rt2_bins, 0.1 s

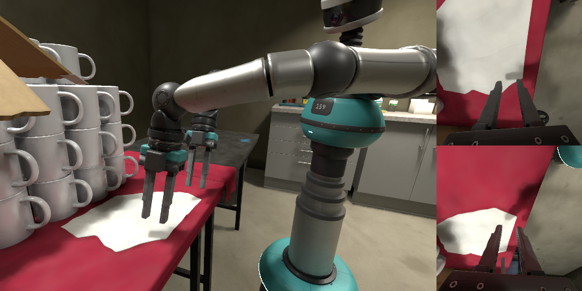R 446 -62 51, 25 30 -92, -75 66 1, 28. L 570 37 48, 18 8 -98, -76 64 -9, 28. Camera 630 421 303, -44 -86 -27, -90 44 4

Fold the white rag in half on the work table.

0 128 128 127 128 128 128 166 126 129 128 129 130 128 165
